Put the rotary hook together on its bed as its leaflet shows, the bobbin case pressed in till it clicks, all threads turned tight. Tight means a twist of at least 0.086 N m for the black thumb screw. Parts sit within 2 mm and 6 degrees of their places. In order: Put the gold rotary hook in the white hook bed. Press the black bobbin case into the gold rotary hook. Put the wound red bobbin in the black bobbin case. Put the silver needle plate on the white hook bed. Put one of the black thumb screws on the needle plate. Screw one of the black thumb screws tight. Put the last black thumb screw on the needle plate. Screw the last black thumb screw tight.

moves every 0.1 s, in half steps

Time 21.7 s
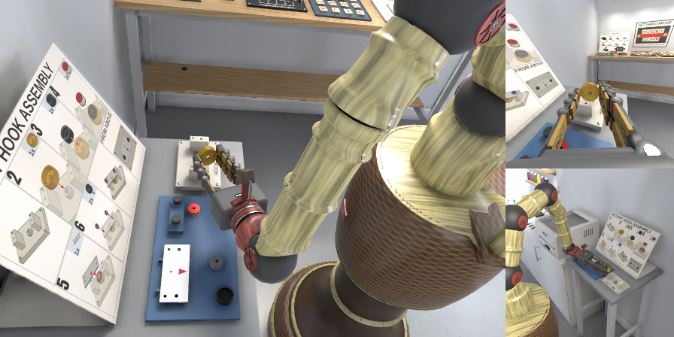C545 R499646394458517589590500543039e560537354

R502498503
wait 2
R501496502
hold
R501498502501498502500
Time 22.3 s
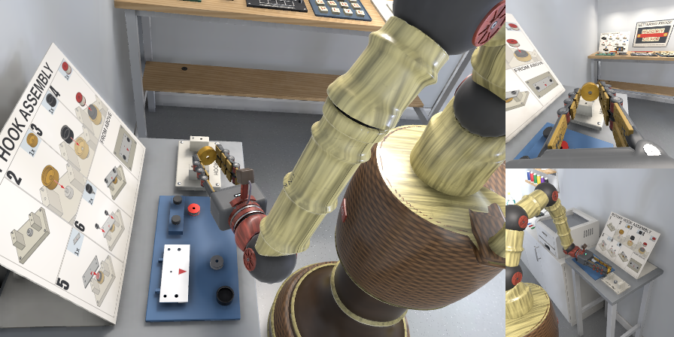C545 R498647394458517589590500543039e560537354

R500502504504498502500
R499506505506500503500
R499508505506500503500
R499508503506500503500
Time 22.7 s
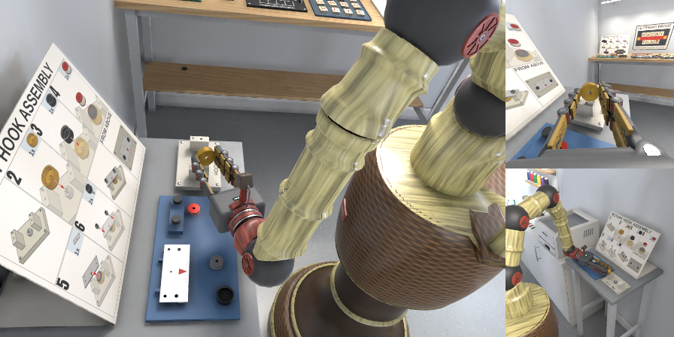C545 R498648394457514589590500543039e558541353

R502506503506500503500
R501504502
R501504502
R503502501
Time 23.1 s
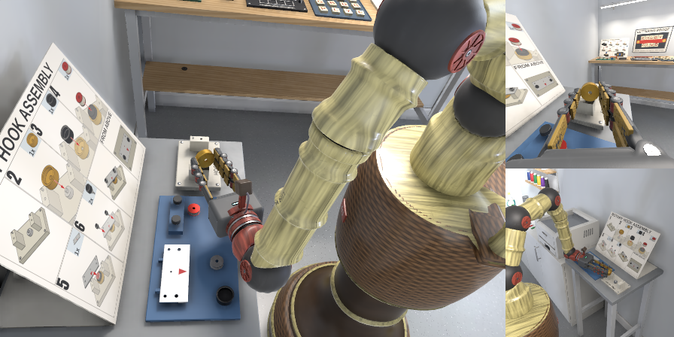C545 R497650394457510590590500543039e557544352

R504502502
hold
R501496502
hold
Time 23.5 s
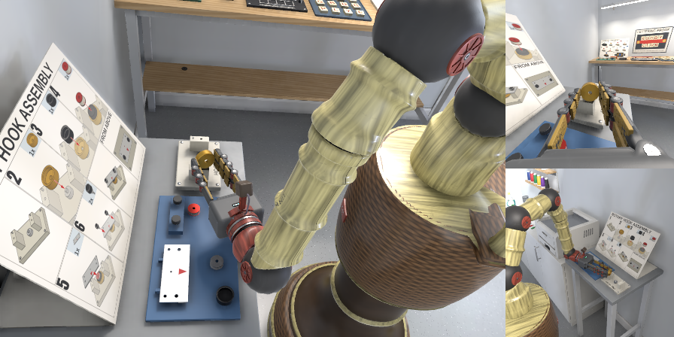C545 R498650394457510590590500543039e557545352

hold
R504496502
hold
hold
R501496502500500500510
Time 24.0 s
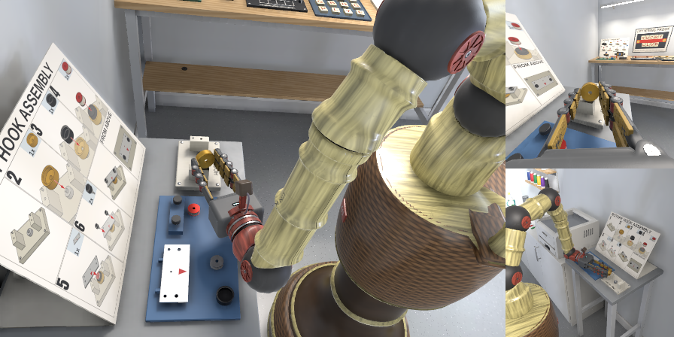C545 R498650394457510590590500543039e557544352

R501498502500500500506
hold
hold
hold
hold
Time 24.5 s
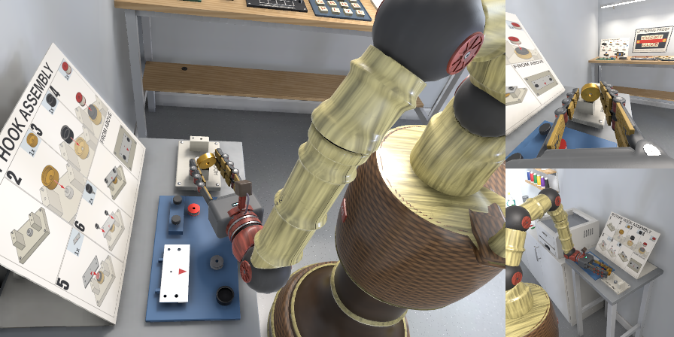C545 R498650394457510590590500543045e557545352

hold
hold
hold
hold
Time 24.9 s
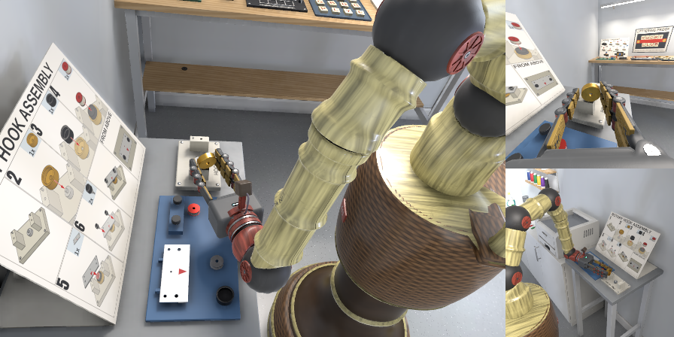C545 R498650394457510590590500543045e557545352

R504494502491500496500
R502492503482500492500
R502488503470500488500
R502490503465500483500
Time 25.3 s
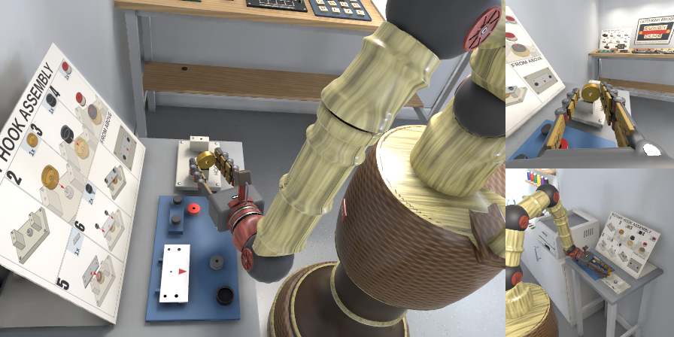C545 R498650395458523588590500543045e560537355

R500490504462500483500
R500492504462500483500
R499490505462500483500
R499490505464500482500
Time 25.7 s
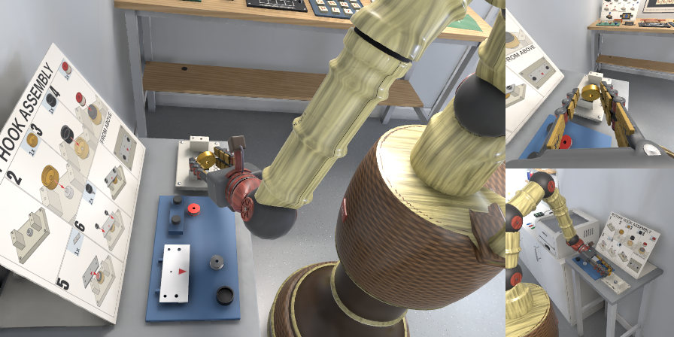C545 R497649395462550578590500544045e567522366

R500490507464502482500
R500492507462502483500
R500492507462500483500
R500492507462500483500
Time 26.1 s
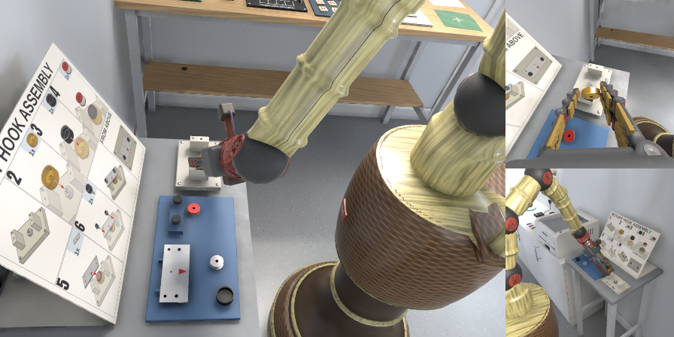C545 R497648396470573562590500543045e572511377

R501492509461500481500
R498492508462500483500
R498494508464500482500
R498496508464500482500
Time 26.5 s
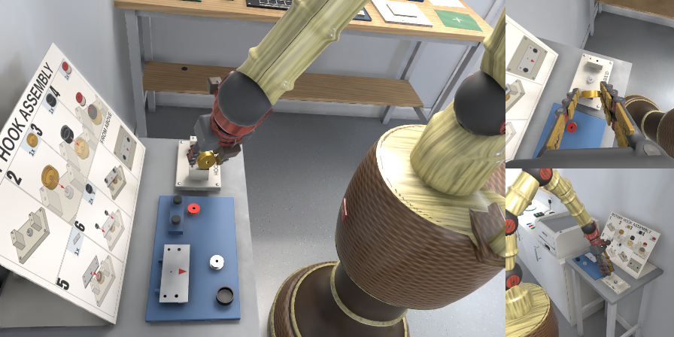C545 R496647398481589541590500543045e575504386

R499496510462500483500
R499498510462500483500
R501498509462500483500
R501500509463500480500
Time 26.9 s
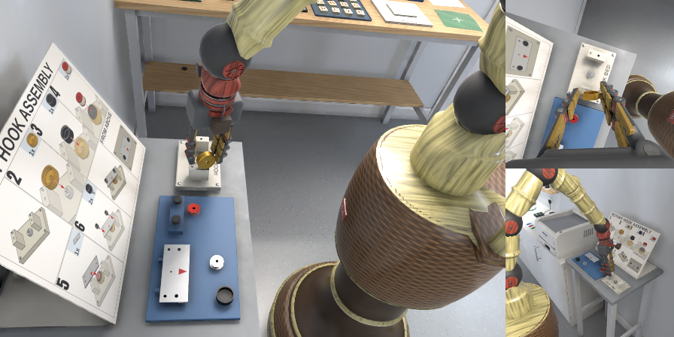C545 R495647399492598516590500543045e572502395

R501500509461500481500
R500502507462500483500
R501502506468500484500
R500498504475500489500
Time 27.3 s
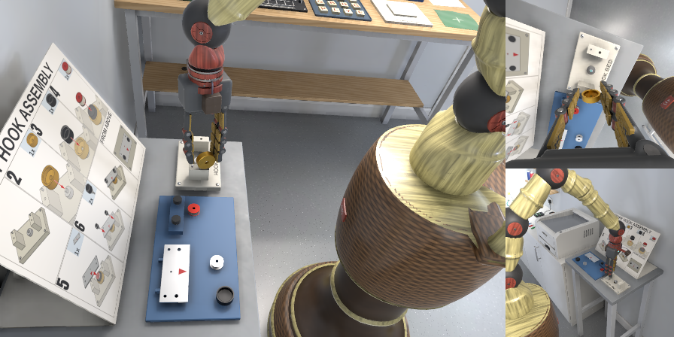C545 R495647401504599491590500543045e567505403

R504498502484500493500
hold
hold
hold
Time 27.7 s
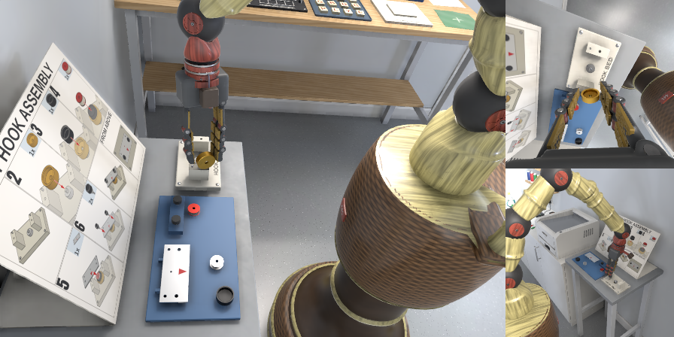C545 R495647401507598484590500543045e565506406

hold
R501498502
hold
R502500503
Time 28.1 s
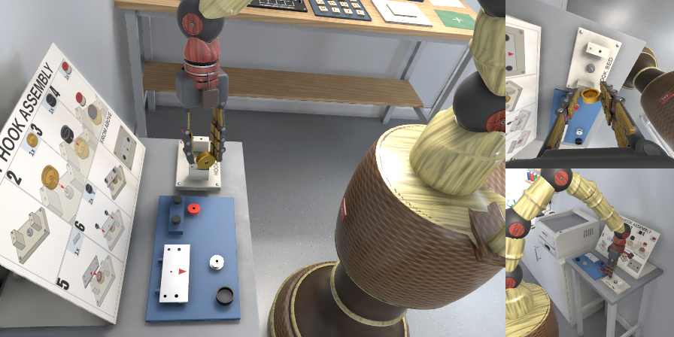C545 R495647401507598484590500543045e565506406

R502500503500500500489
hold
hold
hold
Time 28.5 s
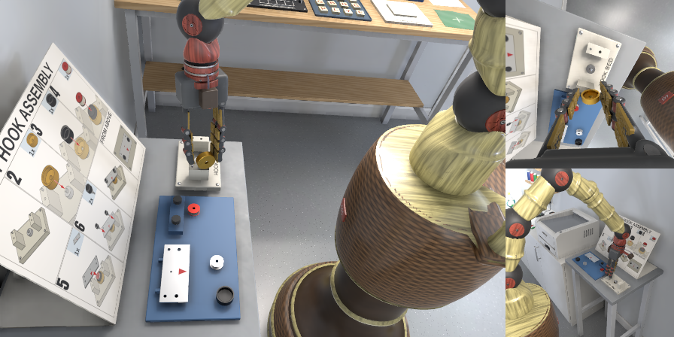C545 R495648401508598484590500543044e564506406

hold
hold
hold
R504496502500500500494
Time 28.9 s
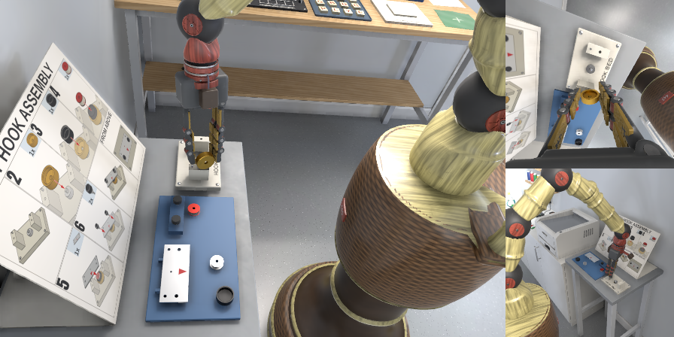C545 R495648401508598484590500543040e565506406

hold
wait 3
R501492502
R503488501501500502500
R503486501507500505500
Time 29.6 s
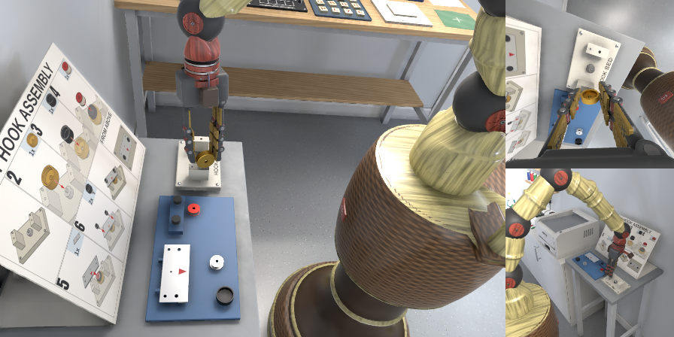C545 R495647401507599485590500543040e565506406

R504488500518500508500
R505490497530500512500
R506490494539500519500
R508492493547500521500
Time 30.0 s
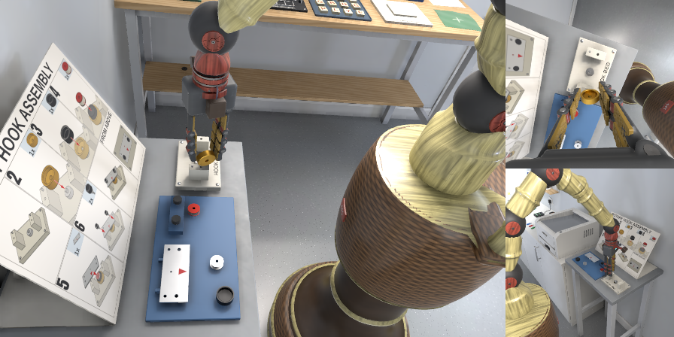C545 R495645400497600507590500543040e571502399

R507492492552500525500
R505494493555500526500
R505496493555500526500
R505496493555500526500
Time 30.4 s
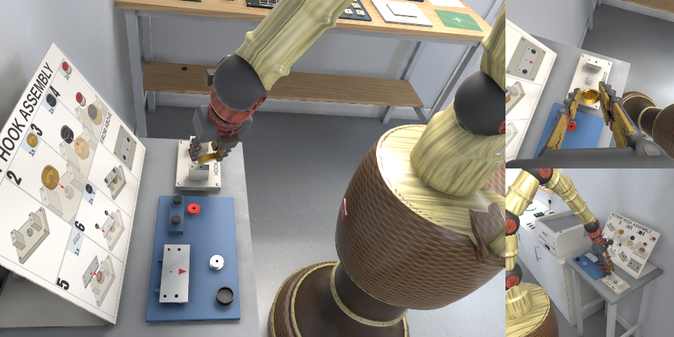C545 R496645399480588543590499543040e575503388

R505498493555500526500
R505500493555500526500
R505502493556500528500
R505504493556498528500
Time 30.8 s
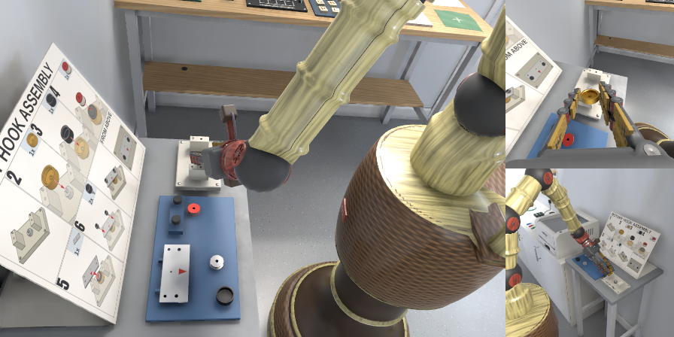C545 R497646397466561572590499543040e571512373

R506506494554498529500
R505506497550500526500
R505506497545500522500
R503506498538500517500
